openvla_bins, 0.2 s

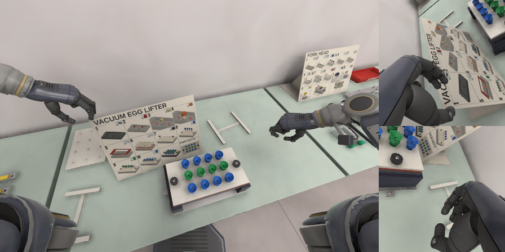R 361 48 573, 0 60 80, -91 -34 25, 7, tips 17 30 107, 18 63 108, 7 43 74, -10 40 66, -21 39 59. L -355 -27 470, 0 61 79, -91 33 -26, 39, tips 15 -19 124, 24 -74 125, 6 -74 125, -10 -41 66, -21 -39 59. Base. Head 0 52. Camera 675, 0 -61 -79

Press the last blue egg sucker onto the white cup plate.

done
